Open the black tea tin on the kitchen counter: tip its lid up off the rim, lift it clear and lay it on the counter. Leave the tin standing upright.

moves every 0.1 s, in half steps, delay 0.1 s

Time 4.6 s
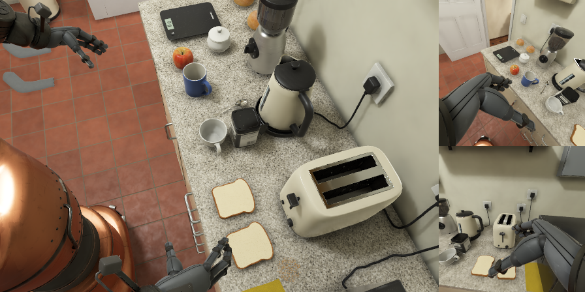C562 R492639279507566575599488502080t513490603i518589604m503590605r489590602e403568242 L427644392573562472495463407081t513510603i518411604m503411605r489410602e330562379

hold
Rt500499500i500502500
Rt500493497i500508496m500505498r500502499
Rt500486492i500515491m500512493r500508496
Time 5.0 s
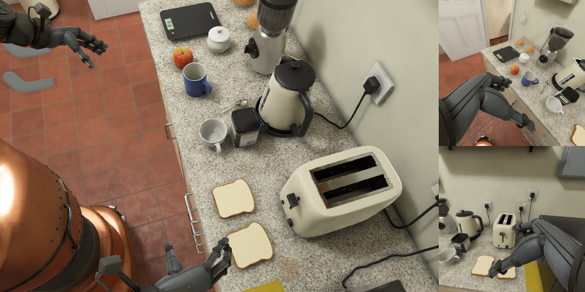C562 R492639279507566575599488502080t512489603i518590604m503590605r489590602e403568242 L427644392573562472495463407081t513510603i518411604m503411605r489410602e330562379

Rt499483488i500518487m500516489r500512493
Rt499486489i500516488m500515489r500517488
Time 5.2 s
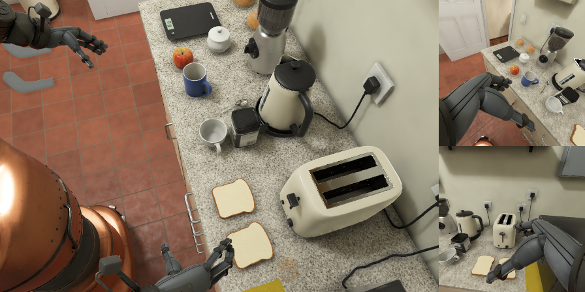C562 R492639279507566575599488502080t513480599i518598600m503598601r489595600e403568242 L427644392573562472495463407081t513510603i518411604m503411605r489410602e330562379

Rt500492492m500510492r500513490
Ri500504496r500509493
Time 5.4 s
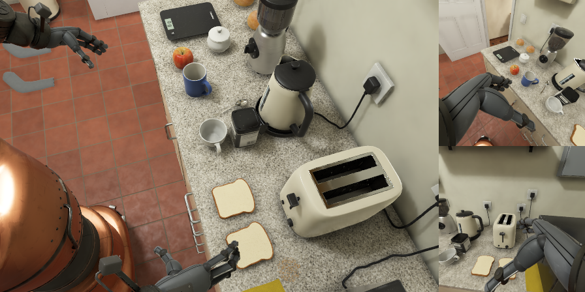C562 R492639279507566575599488502080t512471591i518608592m503607594r489605593e403568242 L427644392573562472495463407081t513510603i518411604m503411605r489410602e330562379

hold
hold
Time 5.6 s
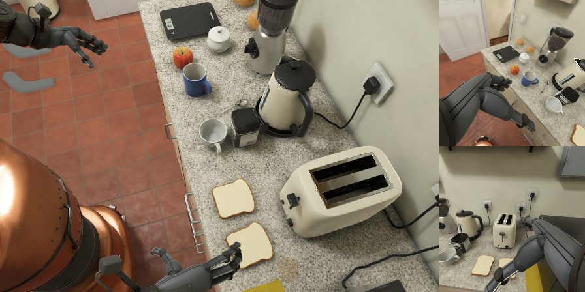C562 R492639279507566575599488502080t512469589i518610590m503610591r489611588e403568242 L427644392573562472495463407081t513510603i518411604m503411605r489410602e330562379

Lt500501500i500498500
Lt500507497i500492496m500495498r500498499
Lt500514493i500486492m500490494r500492496
Lt499517489i500481487m500483488r500488493
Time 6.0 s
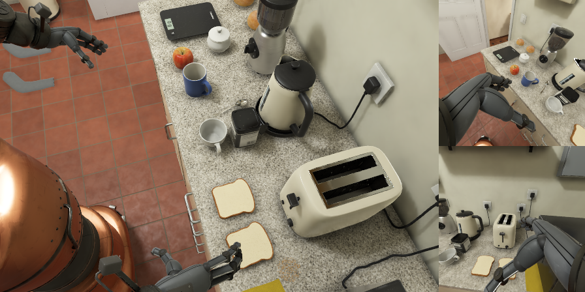C562 R492639279507566575599488502080t512469589i518610590m503610591r489611588e403568242 L427644392573562472495463407081t513512603i518410604m503409605r489409602e330562379

Lt500514489i500485490r500483488
Lt500508492i500491492m500491493
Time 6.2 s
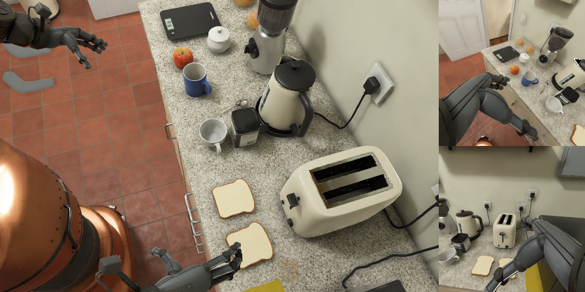C562 R492639279507566575599488502080t512469589i518610590m503610591r489611588e403568242 L427644392573562472495463407081t512523597i518399598m503401599r489403598e330562379

Lm500494496r500492493
Li500498497
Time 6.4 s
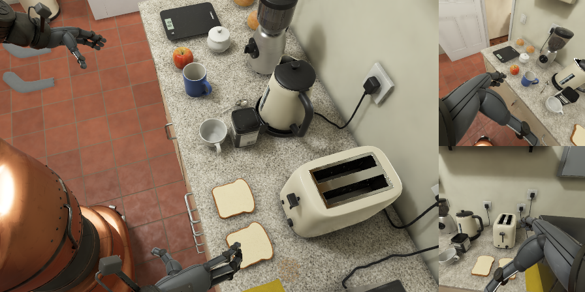C562 R492639279507566575599488502080t512469589i518610590m503610591r489611588e403568242 L427644392573562472495463407081t513530591i518391592m503393593r489392591e330562379

Lt500501499
R500504500 L500506500i500500499r500499499
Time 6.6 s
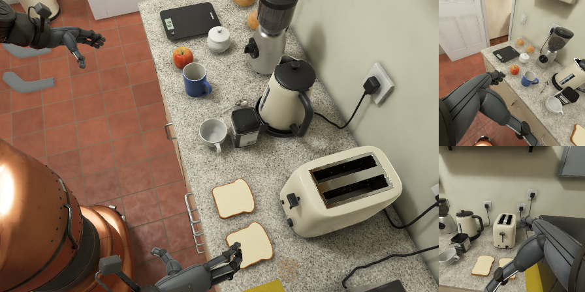C562 R492639279507566575599488502080t512469589i518610590m503610591r489611588e403568242 L427644392573562472495463407081t513531590i518390591m503391592r489390589e330562379

R500518500e500518500 L500518500e502518500
R500536500e500536500 L500534500e498536500
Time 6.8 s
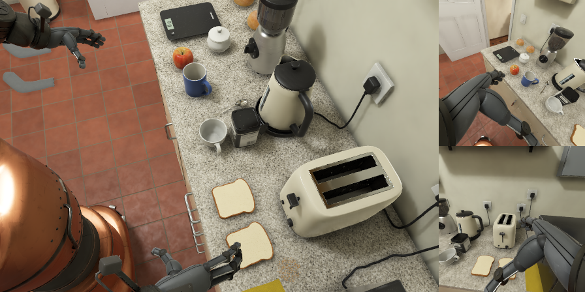C562 R492639279507566575599488502080t512469589i518610590m503610591r489611588e403568242 L427645392573562472495463407081t513531589i518390590m503389591r489389588e330562379

R498546500e500544500 L500544500e500544500
R498544500e500542500 L500544500e502542500
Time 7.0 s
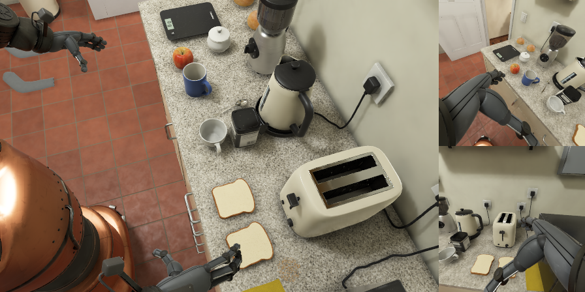C562 R492643279507566575599488502080t513469589i518610590m503610591r489611588e403572242 L427649392573562472495463407081t513531589i518390590m503389591r489389587e330566379

R500536500e498540500 L498538500e498542500
R500522500e496530501 L498524500e494532499
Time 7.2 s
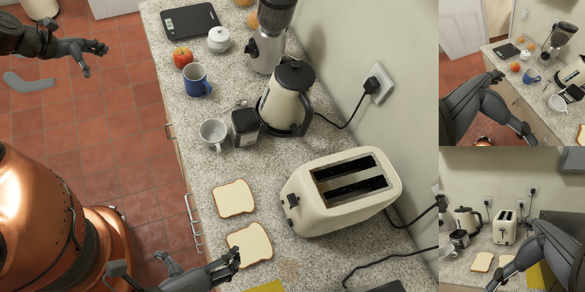C562 R492649279507566575599488502080t512469589i518610590m503610591r489611588e403577242 L427654392573562472495463407081t513531589i518390590m503389591r489389587e331571379

L500506500
hold
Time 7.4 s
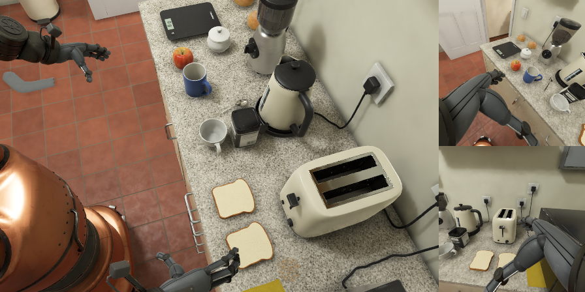C562 R492652279506566575599488502080t512469589i518610590m503610591r489611588e403581242 L427657392573562472495463407081t513531589i518390590m503389591r489389587e330575379

hold
hold
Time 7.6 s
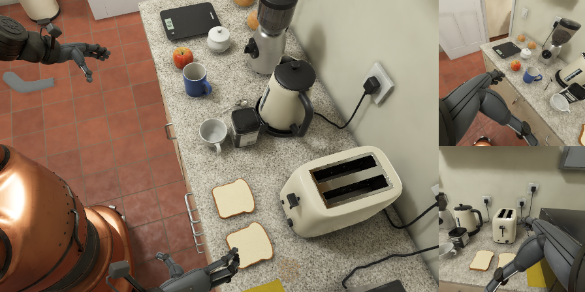C562 R492651279507566575599488502080t512469589i518610590m503610591r489611588e403581242 L427656392574562472495463407081t513531589i518390590m503389591r489389587e329575379

hold
R510512527502500502500
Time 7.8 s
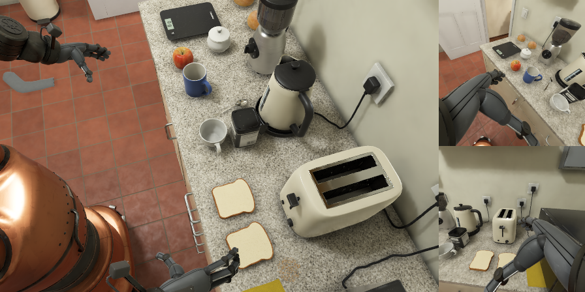C562 R492651279507566575599488502080t512469589i518610590m503610591r489611588e403581242 L427656392573562472495463407081t513531589i518390590m503389591r489389587e330575379

R522524557
R533532577505498503500
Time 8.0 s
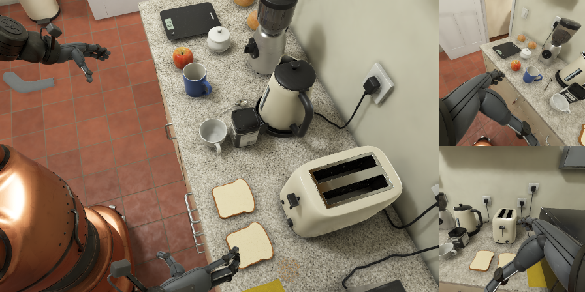C562 R493652281506565576599488502080t512469589i518610590m503610591r489611588e404581242 L427656392573562472495463407081t513531589i518390590m503389591r489389587e330575379

R537534586505498505500
R537538588505498505500
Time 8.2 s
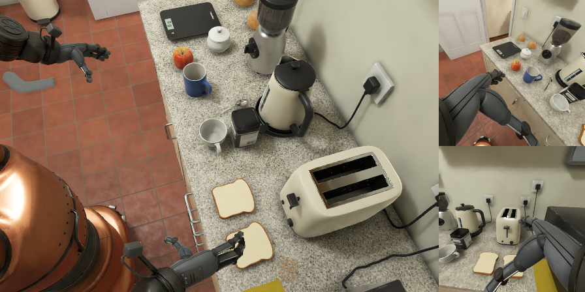C562 R496656289505564577599489503080t512469589i518610590m503610591r489611588e410583245 L427657392573562472495463407081t513531589i518390590m503389591r489389587e330575379

R535538589507498503500
R535538589507500503500
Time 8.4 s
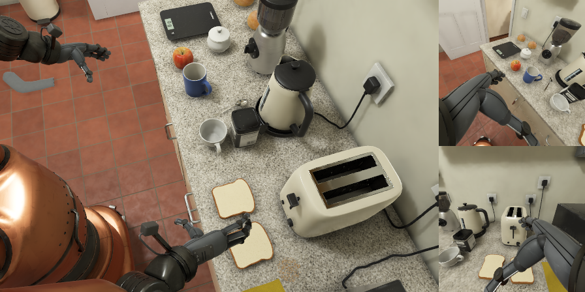C562 R500660299503563578600491503080t512469589i518610590m503610591r489611588e416586248 L427657392573562472495463407081t513531589i518390590m503389591r489389587e330575379

R537536588505500503500
R538536590505498503500
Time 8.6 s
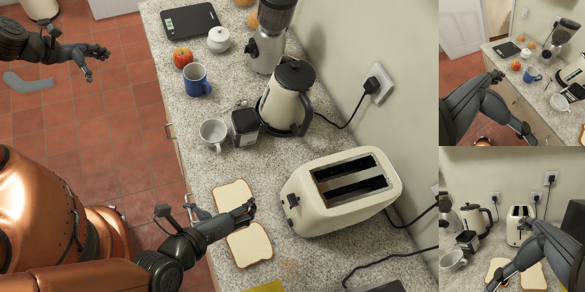C562 R504664309502561580600492503080t512469589i518610590m503610591r489611588e422590252 L427657392573562472495463407081t513531589i518390590m503389591r489389587e330575379

R537538588505498503500
R535536589507500505500
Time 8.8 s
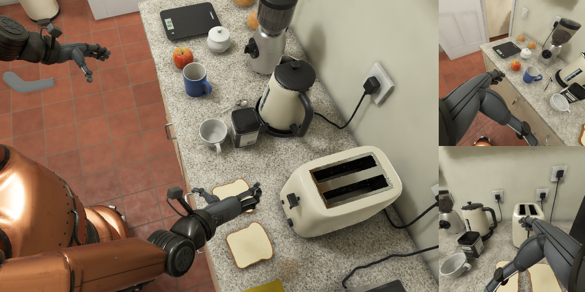C562 R507668320500559581600494504080t512469589i518610590m503610591r489611588e428595258 L427657392573562472495463407081t513531589i518390590m503389591r489389587e330575379

R535536589507500505500
R537538588505500503500
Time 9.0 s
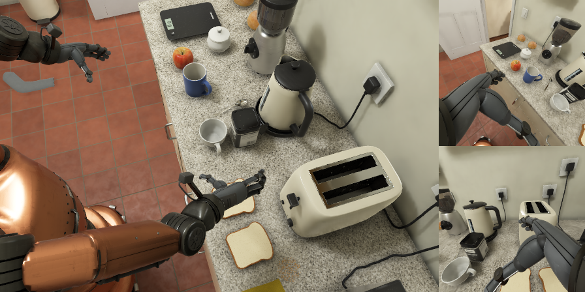C562 R511672330499557582600496505080t512469589i518610590m503610591r489611588e433601263 L427657392573562472495463407081t513531589i518390590m503389591r489389587e330575379

R538536590505498503500
R537534586505498503500
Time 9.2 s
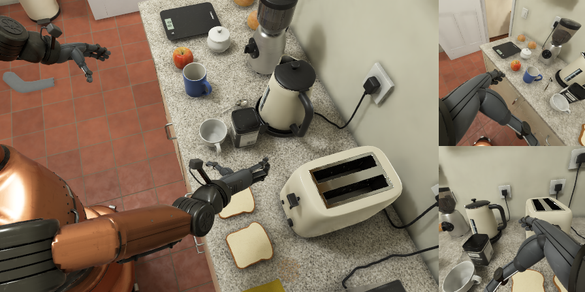C562 R515677340498556583600497505080t512469589i518610590m503610591r489611588e438607270 L427657392573562472495463407081t513531589i518390590m503389591r489389587e330575379

R534534583507500503500
R529530571
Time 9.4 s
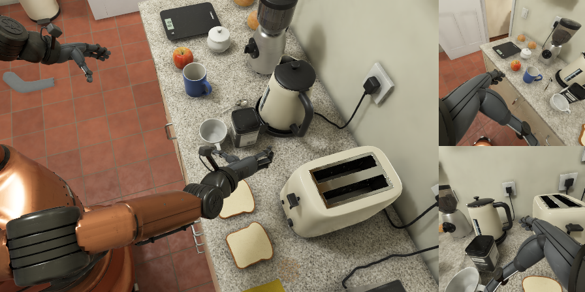C562 R519681350496554584600499506080t512469589i518610590m503610591r489611588e442614276 L427657392573562472495463407081t513531589i518390590m503389591r489389587e330575379

R524524556504500501500
R515512532
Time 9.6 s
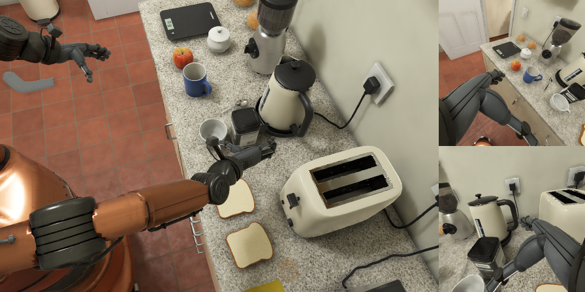C562 R522685358495552585600499506080t512469589i518610590m503610591r489611588e444622281 L427657392573562472495463407081t513531589i518390590m503389591r489389587e330575379

hold
hold
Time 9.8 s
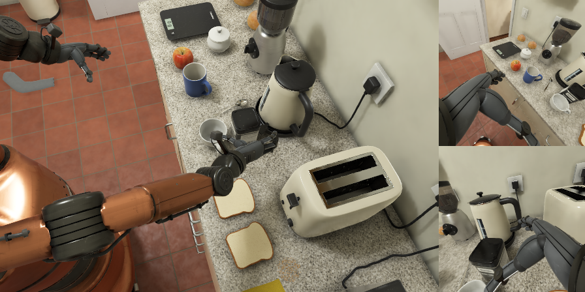C562 R523686362495551586600500506080t512469589i518610590m503610591r489611588e445626284 L427657392573562472495463407081t513531589i518390590m503389591r489389587e330575379

hold
hold
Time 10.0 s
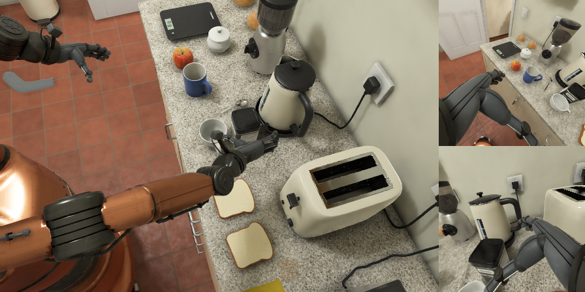C562 R523686362495551586600500506080t512469589i518610590m503610591r489611588e445626284 L427657392573562472495463407081t513531589i518390590m503389591r489389587e330575379

hold
R499518515t500506506i500488509m500488509r500487509
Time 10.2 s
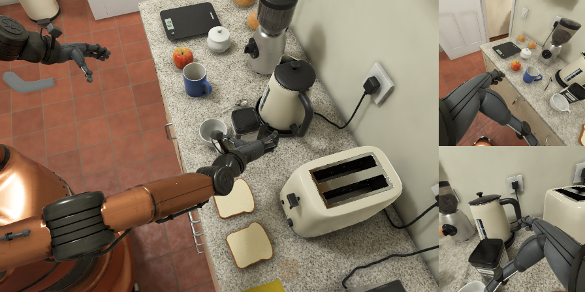C562 R523686362495551586600500506080t512469589i518610590m503610591r489611588e445626284 L427657392573562472495463407081t513531589i518390590m503389591r489389587e330575379

R498538529500502500500t500512509
R499552541t500509508i500494505m500494504r500494504
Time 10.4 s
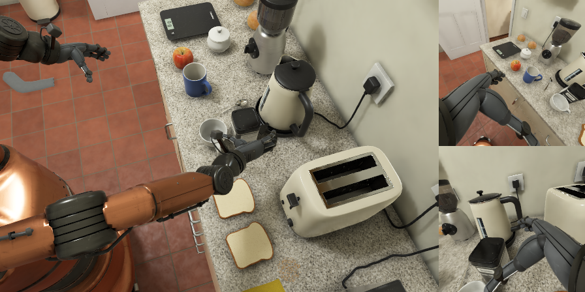C562 R523689364495551586600500506080t512472592i518604595m503605596r489605593e445627285 L427656392573562472495463407081t513531589i518390590m503389591r489389587e330575379

R499556545498502500500t500510506i500495502m500499499r500497502
R499554543498504500500t500495497i500498502m500498502
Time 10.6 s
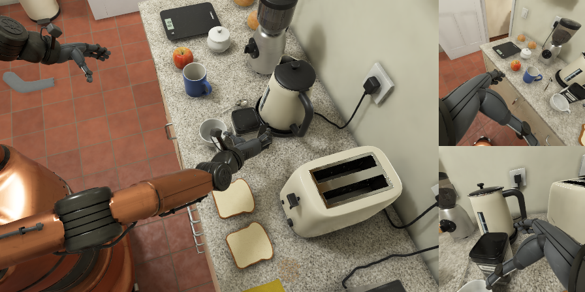C562 R523695369496551586600500505080t512479597i518600598m503601598r489601595e446633288 L427657392573562472495463407081t513531589i518390590m503389591r489389587e330575379

R499546535500504500500t500497498
R500534527t500498499m500498502
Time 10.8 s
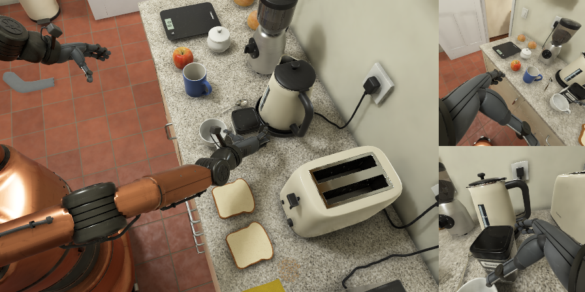C562 R523701374497552585600500504080t512478597i518599599m503600599r489599597e445639293 L427657392573562472495463407081t513531589i518390590m503389591r489389587e330575379

R500524520t500502501i500499500
R500512510t500503502
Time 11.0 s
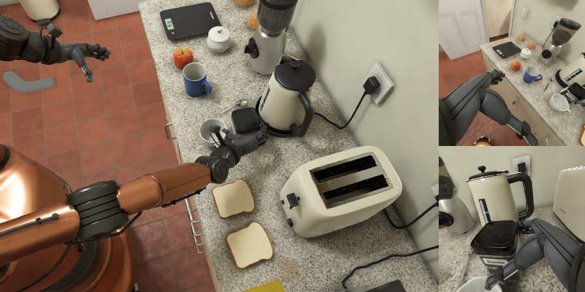C562 R523704376497552586600500503080t512478597i518598600m503599600r489599597e445643295 L427657392573562472495463407081t513531589i518390590m503389591r489389587e330575379

Rt502502501
Rt500502501
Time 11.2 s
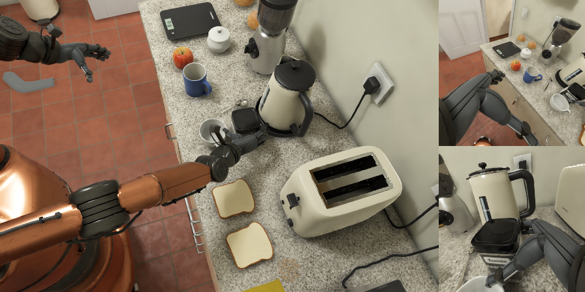C562 R523705377497552586600500503080t513480598i518598599m503598600r489599597e445646297 L427657392573562472495463407081t513531589i518390590m503389591r489389587e330575379

hold
Rt499504502i500494504m500494504r500494504
Rt500511505i500488506m500488505r500488505
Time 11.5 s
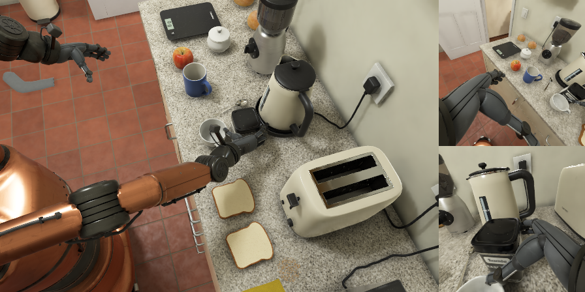C562 R523705377497552586600500503080t513481598i518598599m503598600r489599597e445646297 L427657392573562472495463407081t513531589i518390590m503389591r489389587e330575379

Rt500510505i500496502m500488504r500488504
Ri500502498m500488502r500489502
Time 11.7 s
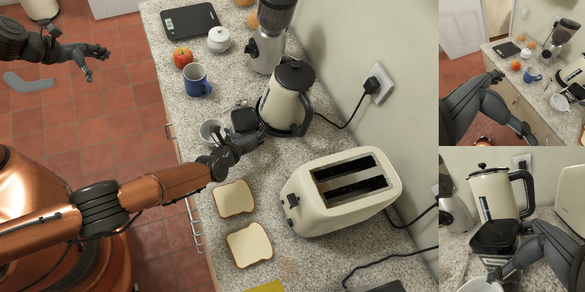C562 R523705377497552586600500503080t512485600i517593602m503593603r489593600e445646297 L427657392573562472495463407081t513531589i518390590m503389591r489389587e330575379

Rt500506502m500487501r500486501
Rt501509502i500492503m500497501r500498500
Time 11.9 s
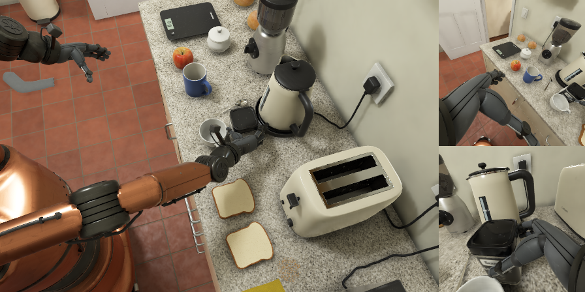C562 R523705377497552586600500503080t512490603i517592603m503585605r489586602e445646297 L427657392573562472495463407081t513531589i518390590m503389591r489389587e330575379

Rt501534501i500476506m500493500r500502500
Rt503555491i499463505m500486499
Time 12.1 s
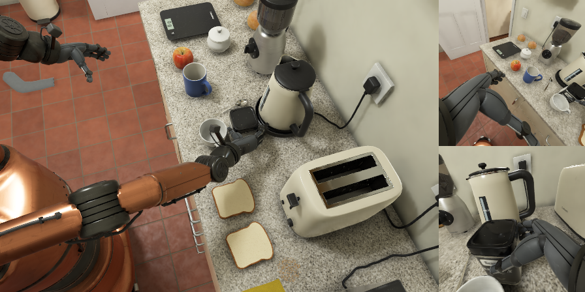C562 R523705377497552586600500503079t512494604i517593602m503580606r489579602e445646297 L427657392573562472495463407081t513531589i518390590m503389591r489389587e330575379

Rt504557485i499467501m500479498r500498500
Rt505560482i500463498m500472495r500490501
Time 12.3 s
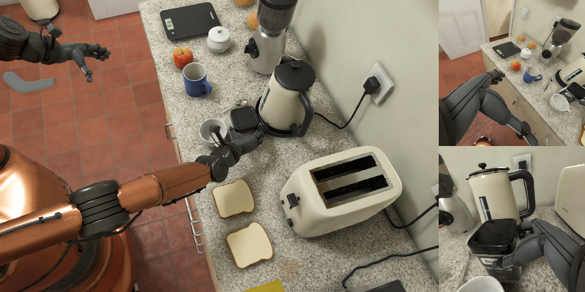C562 R523705377497552586600500503068t512501606i517582606m503581606r489583602e445646297 L427657392573562472495463407081t513531589i518390590m503389591r489389587e330575379

Rt505561481
Rt505561481r501491500
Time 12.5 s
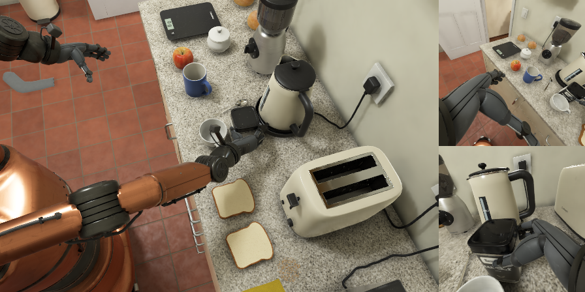C562 R523705377497552586600500503067t513502606i517581606m503581606r489580602e445646297 L427657392573562472495463407081t513531589i518390590m503389591r489389587e330575379

hold
R498498500 L503500497500502500500
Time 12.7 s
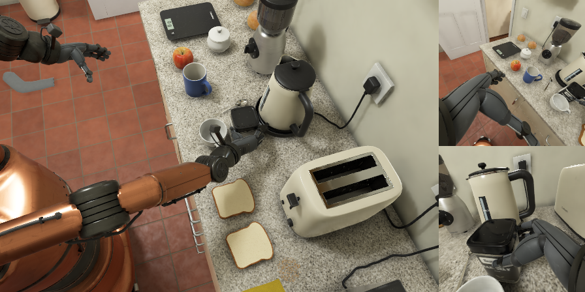C562 R523705377497552586600500503066t513501606i518580606m503580606r489576602e445646297 L427657392573562472495463407081t513531589i518390590m503389591r489389587e330575379

R495486497t504562480r501493500 L525500493506514501500
R494470491 L550500487513524501500
